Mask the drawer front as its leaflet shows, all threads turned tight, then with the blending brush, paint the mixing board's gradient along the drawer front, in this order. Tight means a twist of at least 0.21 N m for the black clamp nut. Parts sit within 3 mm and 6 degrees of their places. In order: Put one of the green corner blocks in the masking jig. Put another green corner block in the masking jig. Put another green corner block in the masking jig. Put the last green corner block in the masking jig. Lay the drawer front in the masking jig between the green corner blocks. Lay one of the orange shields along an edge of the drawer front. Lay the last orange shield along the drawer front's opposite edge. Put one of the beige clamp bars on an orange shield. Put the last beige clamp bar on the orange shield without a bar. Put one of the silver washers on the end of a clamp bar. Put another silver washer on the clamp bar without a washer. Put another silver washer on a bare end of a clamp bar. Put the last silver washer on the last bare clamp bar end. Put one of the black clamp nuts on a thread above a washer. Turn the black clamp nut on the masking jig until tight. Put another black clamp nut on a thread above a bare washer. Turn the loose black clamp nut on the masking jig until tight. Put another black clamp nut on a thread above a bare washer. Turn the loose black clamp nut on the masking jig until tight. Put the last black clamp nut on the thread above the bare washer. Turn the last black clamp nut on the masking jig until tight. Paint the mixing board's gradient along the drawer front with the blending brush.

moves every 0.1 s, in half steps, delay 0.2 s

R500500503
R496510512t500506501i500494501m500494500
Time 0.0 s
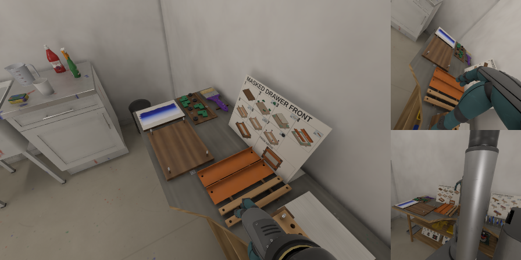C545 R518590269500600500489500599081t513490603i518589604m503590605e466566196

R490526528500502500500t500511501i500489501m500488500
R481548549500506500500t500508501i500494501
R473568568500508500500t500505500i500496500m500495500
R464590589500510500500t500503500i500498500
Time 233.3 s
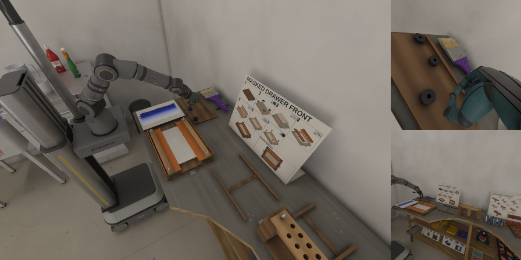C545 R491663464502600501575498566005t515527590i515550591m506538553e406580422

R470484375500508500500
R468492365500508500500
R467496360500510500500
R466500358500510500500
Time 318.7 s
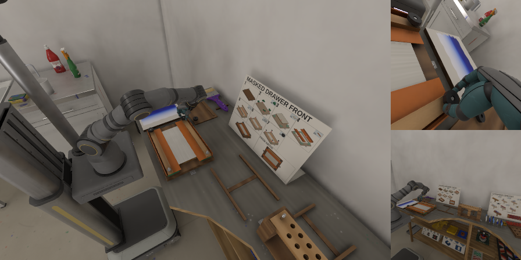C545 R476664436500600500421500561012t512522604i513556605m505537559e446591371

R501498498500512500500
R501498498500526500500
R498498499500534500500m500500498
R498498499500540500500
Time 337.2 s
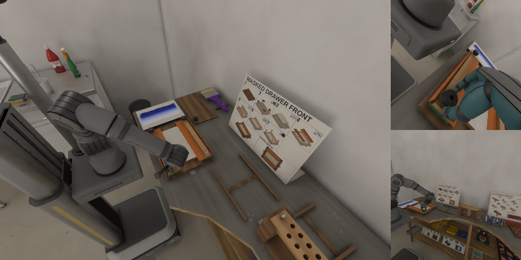C545 R464663355500600500451500587018t511517604i512559606m506538552e415573343

Rm500499506
Rt501500500m500500504
Rm500501503
R514500496
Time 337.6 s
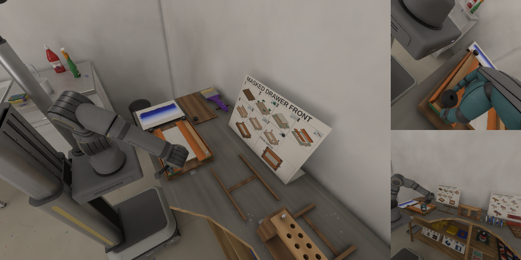C545 R464663355500600500451500587024t512514604i512565606m506536559e415573343

R537498486
R553498476
R552498468m500500501
R532498461
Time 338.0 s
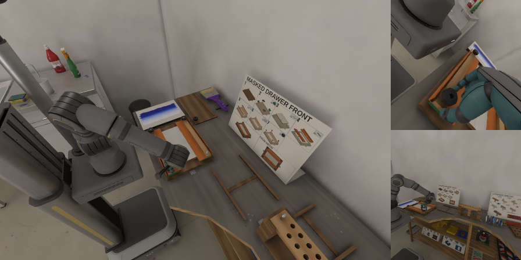C545 R466663355500600500451500587025t513514604i512565606m506537562e416574342

R500498456
R471500456
R449500464i501499499
R437500479500500500500
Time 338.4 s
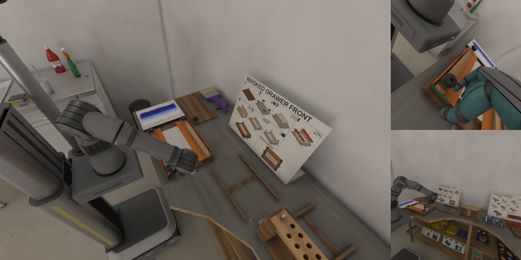C545 R472662350500600500451500587025t513514604i512566606m506537562e420578339

R442502504
R469502529i501508501
R503500541i500504501
R531500544
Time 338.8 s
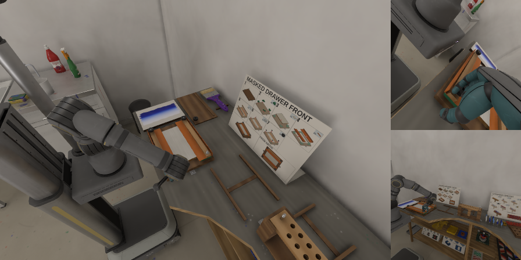C545 R464662345500600500452500587023t513514604i513562605m506537563e415575340

R552500537
R562500525i498501500
R560500500i498494499
R533500475i498491499
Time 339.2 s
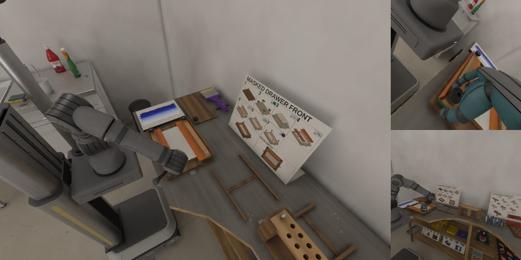C545 R465662351500600500451500587028t513514604i516571606m506537563e416574342

R500500459i499492499
R471500456i499495500
R449500464i500496500
R438500481
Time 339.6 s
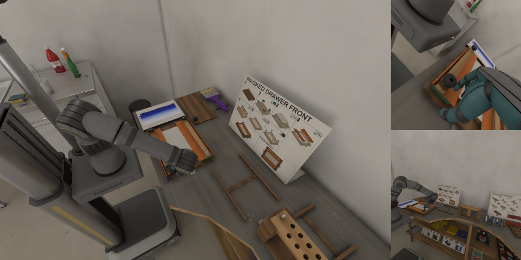C545 R472662350500600500451500587025t513514604i512565605m506537563e420577339

R445502504i500504501
R469502526i500507501
R503500541i500505501
R531500544i500506500
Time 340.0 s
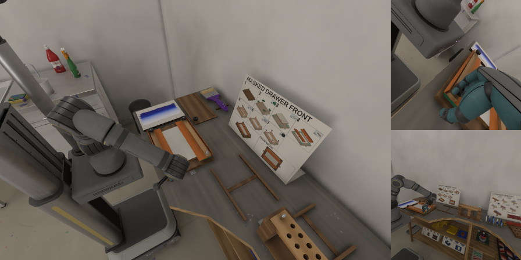C545 R464662345500600500452500588022t513514604i512559605m506537563e415575340

R554500541
R567500529i497508500
R563500505i495499500e531528474
R535500477i498493500
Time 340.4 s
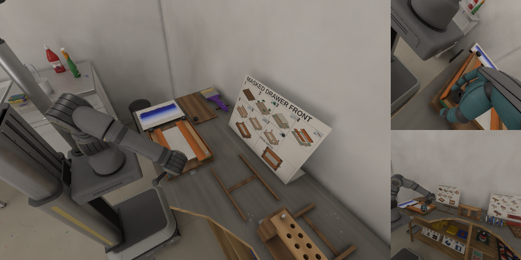C545 R464662350500600500451500587026t513514604i517569606m506537563e416574342

R500498459i499495500
R471500456i501496500
R449500464i501497500
R437500479
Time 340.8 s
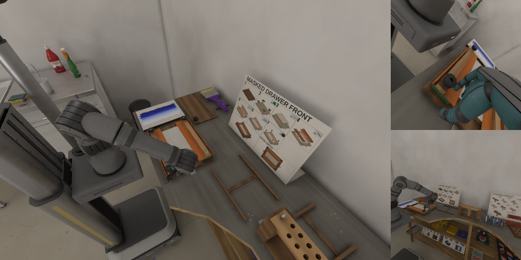C545 R472662350500600500451500587026t513514604i512567605m506537563e420578338

R442500504
R469502529i501507501
R503502541i500504500
R530500542
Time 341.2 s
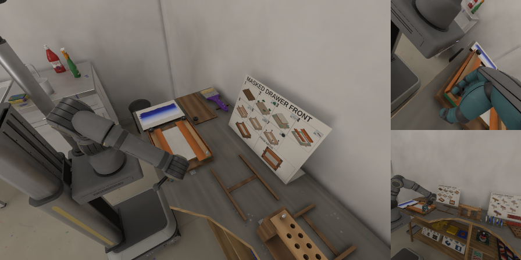C545 R464662345500600500452500588023t513514604i513561605m506537563e415575339

R554500539
R565500525i498502500
R560500500i498495500
R533500475i498491500
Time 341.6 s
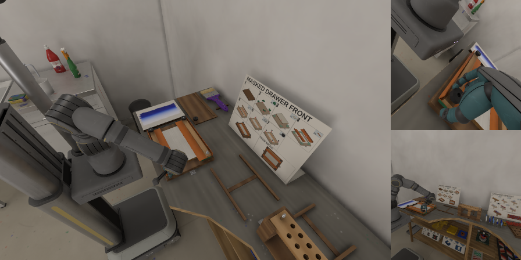C545 R465662351500600500451500587027t513514604i515571606m506537563e416575341

R502500460i498492499
R473500457i499494499
R449500464i500496500
R438500481
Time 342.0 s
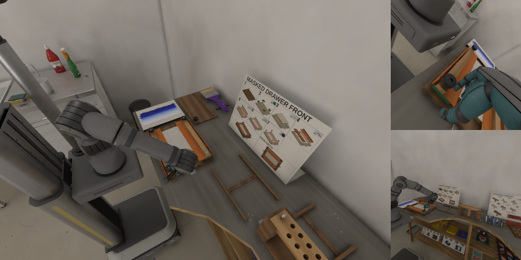C545 R472663350500600500451500587025t513514604i512565605m506537563e420578338

R444500506i500504501
R470500527i500506501
R503500541i500505500
R531500544i500505500
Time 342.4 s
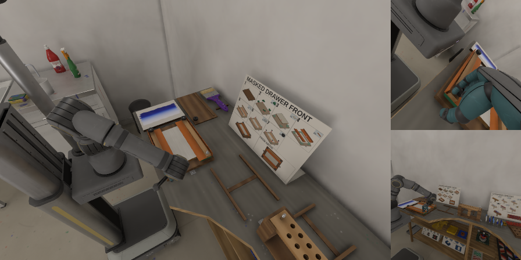C545 R464662345500600500452500587022t513514604i512560605m506537563e415575340

R554500539i499505500
R563500533i498507501
R555502521
Ri498493500
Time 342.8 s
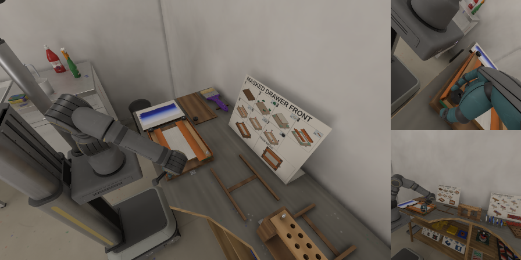C545 R464662350500600500451500587026t513514604i516568606m506537563e416575341

Ri499496499
Ri499497499
hold
Ri500499500
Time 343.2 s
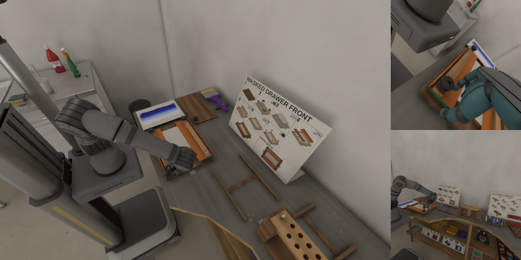C545 R471663353500600500451500587025t513514604i513566605m506537563e419577340

R505500494
R511498483
R507500469
R492500460
R469500456
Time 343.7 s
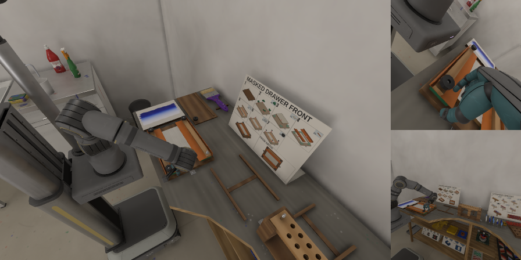C545 R472663352500600500451500587024t513514604i512564605m506537563e420577339

R448500465
R438500481
R444500506i501505501
R470500527i501507501
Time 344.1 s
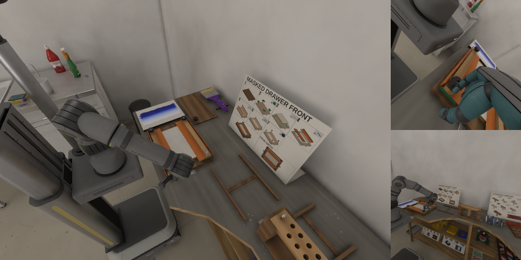C545 R468663345500600500452500588022t513514604i512559604m506537563e418577338

R503500541
R531500544
R554500539i499502500
R563500523i498501500
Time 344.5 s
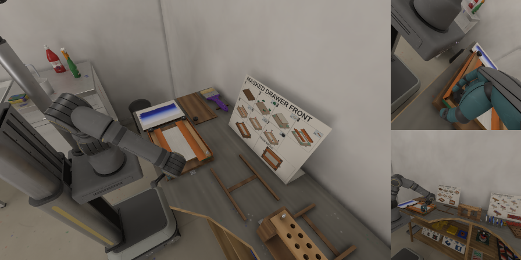C545 R463663348500600500451500587024t513514604i515564605m506537563e414574341

R560500500
R533500475i498491500
R500500459i498492500
R473500457i499494500
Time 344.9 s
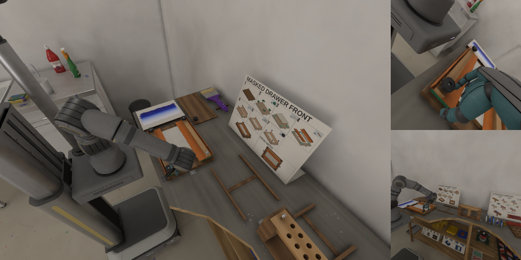C545 R471663352500600500451500587026t513514604i513568605m506537563e419577340

R449500464
R440500482
R445500504i500504500
R470500527i500506500
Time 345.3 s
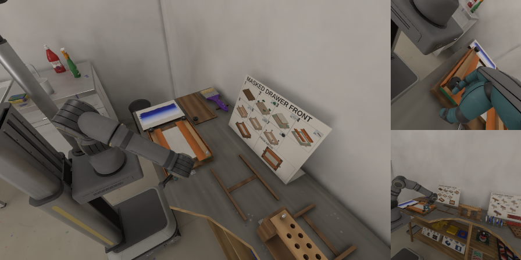C545 R468663346500600500452500588021t513514604i512558605m506537563e418577339

R503500541i500505500e498496506
R531500544i500506500
R554500539
R565500528i497509501
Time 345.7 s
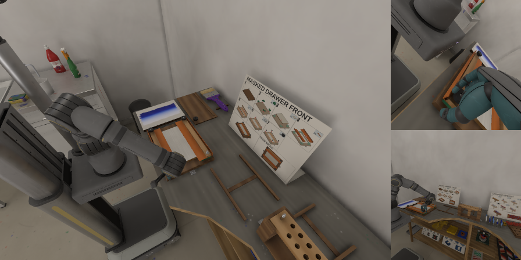C545 R463663348500600500451500587021t513514604i514559605m506537563e414574341

R566500508i494504500
R537500476i496494500
R500498459i499495500
R472500459i501496500
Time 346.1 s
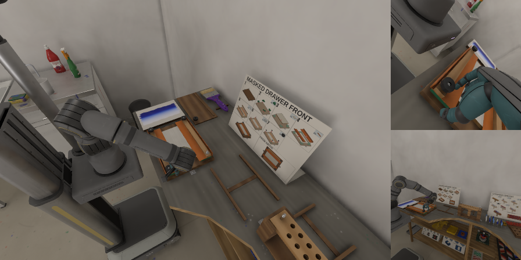C545 R471663352500600500451500587027t513514604i512570605m506537563e419577339

R451500465500500500500i501496500
R437500479i502496500
R438500501
R466500526i501506501
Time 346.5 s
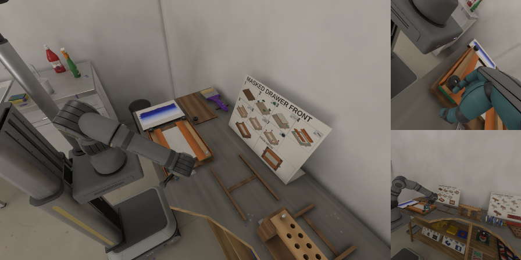C545 R469663346500600500452500588022t513514604i512559605m506537563e418577338

R503500541
R531500544i500503500
R554500539i499503500
R555500537
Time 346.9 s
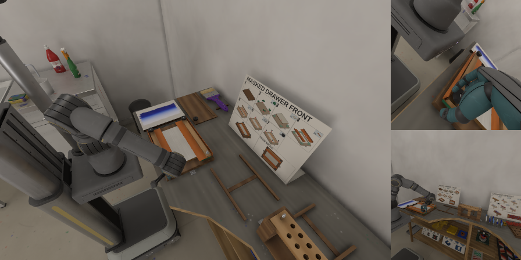C545 R463663348500600500451500587023t513514604i515563606m506537563e414574341

R532500534i496496499
R488500518i498492499
R448500497
R447500477i500498500
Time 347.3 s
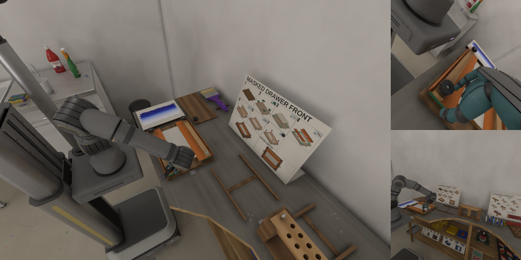C545 R469663354500600500451500587025t513514604i513567605m506537563e418576340

R479500472
R520500482
R552500499
R555500514500496500500
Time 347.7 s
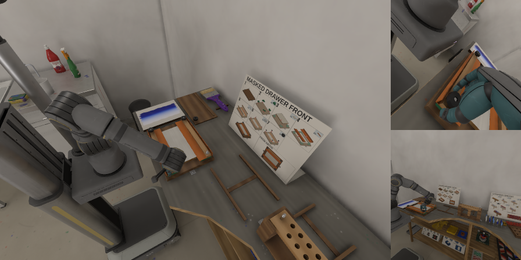C545 R463663352500600500451500587025t513514604i512565605m506537563e414573342

R533500529500486500500i500493500
R500500528500468500500i500490500
R470500517500444500500i501492500
R463500504500430500500i500498500
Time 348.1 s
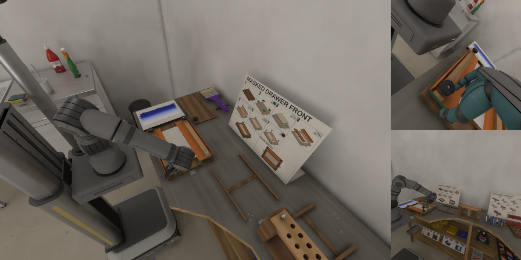C545 R469663354500600500448500585025t513514604i512567605m506537563e418576340

R473502496500430500500i500501500
R485504496500442500500i500502500
R496506499500462500500
R500506500
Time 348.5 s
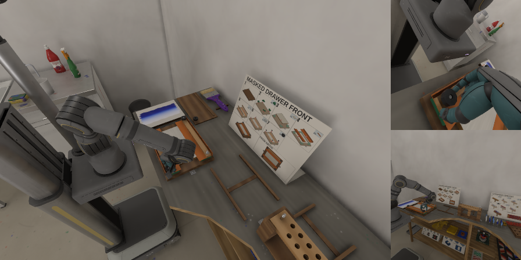C545 R464663355500600500423500564024t513514604i513563605m506537563e419576342

hold
hold
hold
Rt500502500i500498500
